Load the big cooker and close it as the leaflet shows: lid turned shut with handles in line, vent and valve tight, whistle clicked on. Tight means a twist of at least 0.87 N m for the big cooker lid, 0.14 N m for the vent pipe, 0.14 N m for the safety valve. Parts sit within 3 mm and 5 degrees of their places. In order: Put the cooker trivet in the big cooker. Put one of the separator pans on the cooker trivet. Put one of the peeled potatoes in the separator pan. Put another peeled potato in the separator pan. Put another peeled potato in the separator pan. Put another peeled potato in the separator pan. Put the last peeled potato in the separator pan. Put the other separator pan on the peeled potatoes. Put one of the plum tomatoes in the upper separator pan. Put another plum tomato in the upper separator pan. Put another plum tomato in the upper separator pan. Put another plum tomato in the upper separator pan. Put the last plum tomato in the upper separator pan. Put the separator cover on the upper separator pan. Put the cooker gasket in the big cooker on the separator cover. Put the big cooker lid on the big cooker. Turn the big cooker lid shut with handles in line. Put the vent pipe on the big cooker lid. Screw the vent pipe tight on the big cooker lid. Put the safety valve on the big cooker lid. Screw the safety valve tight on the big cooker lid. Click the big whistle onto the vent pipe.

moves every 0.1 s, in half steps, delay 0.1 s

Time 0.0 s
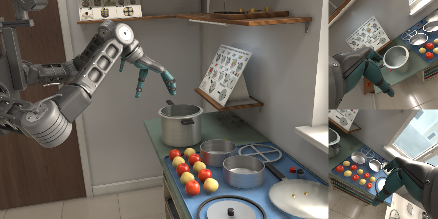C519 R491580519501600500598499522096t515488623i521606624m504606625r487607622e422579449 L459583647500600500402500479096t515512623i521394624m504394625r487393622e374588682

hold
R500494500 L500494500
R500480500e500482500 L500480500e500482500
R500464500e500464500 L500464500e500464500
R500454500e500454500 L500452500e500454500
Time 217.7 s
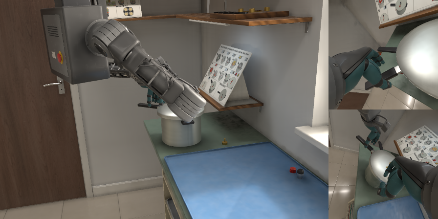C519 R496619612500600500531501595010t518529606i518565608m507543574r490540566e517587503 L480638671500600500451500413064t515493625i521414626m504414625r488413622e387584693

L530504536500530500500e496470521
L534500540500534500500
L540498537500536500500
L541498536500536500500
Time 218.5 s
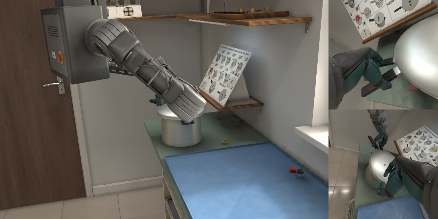C519 R496619612500600500531501595010t518529606i518565608m507543574r490540566e517587503 L496639684500600500415500447066t515495624i521414626m504414625r488413622e390575699

L545500518497530506500
L538502515493524513500t499494500
L531504510491516521500
L524506505489510529500t499493501e562490500
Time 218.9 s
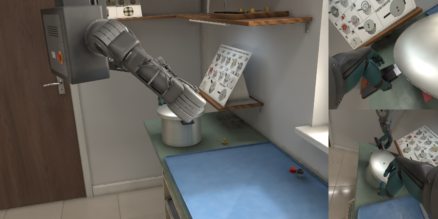C519 R496619612500600500531501595010t518529606i518565608m507543574r490540566e517587503 L504640688492600498406492466067t516496624i521414626m504414625r488413622e399574699

Re504494500 L521508504488508532500t499492501
L518506504490508531500
L514506501491508526500t499491500
L512504500495506519500
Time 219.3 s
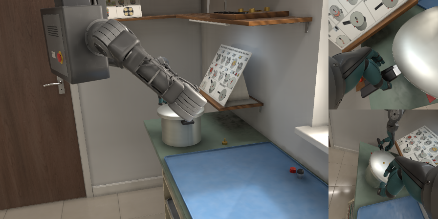C519 R496619612500600500531500595010t518529606i518565608m507543574r490540566e517586503 L507642688470595492409469474066t515495625i521414626m504414625r488413622e411572698

L507500501497502511500t500492500
Lt500492500
hold
hold
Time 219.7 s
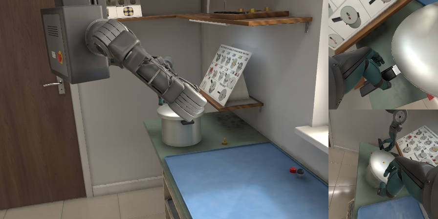C519 R496619612500600500531501595010t518529606i518565608m507543574r490540566e517586503 L507643688464593490410463476064t515493624i521414626m504414625r488413622e414572697

L502498499t500497500i500504500m500505500r500505500
L499498498500502500500t500499500
L496498498t500501500i500505500m500505500r500505500
L496498498499502503500i500505500m500505500r500505500
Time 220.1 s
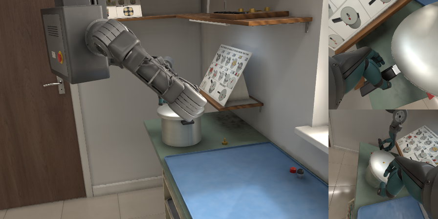C519 R496619612500600500531500595010t518529606i518565608m507543574r490540566e517586503 L507642688465593491410463477059t515493624i521418626m504419625r488418622e414572697

L495500498499502503500i500505500m500505500r500505500
L494502497500502500500i500505500m500505500r500505500
L494502497500504500500i500505500m500505500r500505500
L495502498i500505500m500505500r500505500
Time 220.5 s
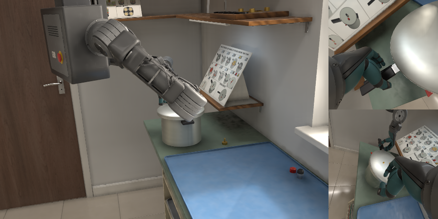C519 R496619612500600500531500595010t518529606i518565608m507543574r490540566e517586503 L506642688464593491410463478054t515493624i521424626m504424625r488423622e413572697

L497500499i500506500m500505500r500505500
Li500506500m500505500r500505500
Li500506500m500505500r500505500
Li500506500m500505500r500505500
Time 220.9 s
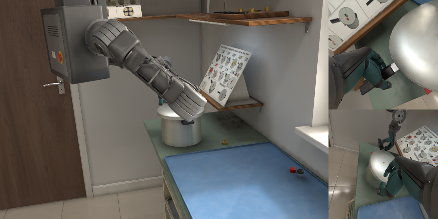C519 R496619612500600500531500595010t518529606i518565608m507543574r490540566e517586503 L506642688464593492410463479047t515493625i521431626m504431626r488431622e413572697

Lt500496500i500502499m500501499r500506500
Lt501488499i500505498m500502498
Lt501480498i500509497m500504498r500503499
Lt501478497i500512497m500506498r500504499
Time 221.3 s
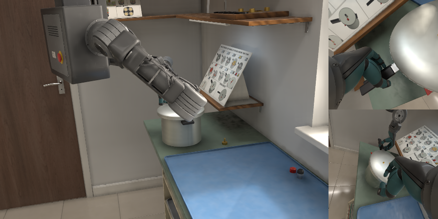C519 R496619612500600500531500595010t518529606i518565608m507543574r490540566e517586503 L506642688464593492409463480038t515486624i521433625m504433624r488434622e413572697

Lt501482498r500505499
Lt501482497i499517496m500511498r500505499
Li499519495m500512497r501506498
Lt502484497i499519495m500512498
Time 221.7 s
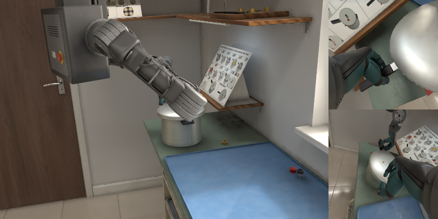C519 R496619612500600500531500595010t518529606i518565608m507543574r490540566e517586503 L507642688464593492409463480028t515479624i521436625m504436625r488438621e413572697

Lt502483496m501511497r500503499
Rt500499502i500502503m500500502 Lt502481496r500501500
Rt500491511i499512513m499500514 Li499516494
Rt500477517i500528517m498516536
Rt499466514i505534511m499548546
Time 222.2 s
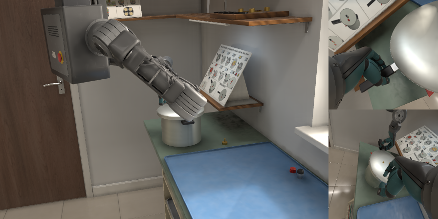C519 R496619612500600500531500595019t518523614i517573618m506542584r490540566e517586503 L507642688464593492409464479028t515480624i522437626m505437626r488440621e413572697

Rt500469506i506523504m501559534
Rt498482500i505509500m502542513 Lr500500501
Rt498493498i503504499m501522501
Rt498498499 Lm500510496
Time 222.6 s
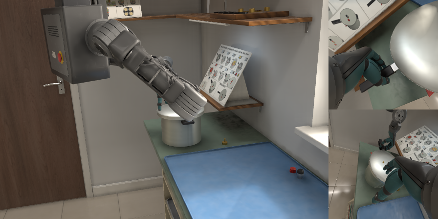C519 R496619612500600500531500595096t516489624i523602626m506600626r490540566e517586503 L507642688464593492409464479027t515480624i522437626m505437626r488440621e413572697

Lr500501500
hold
hold
hold
R525504504t500511502i500498500m500494500 Lt502485497i499512496m500507497
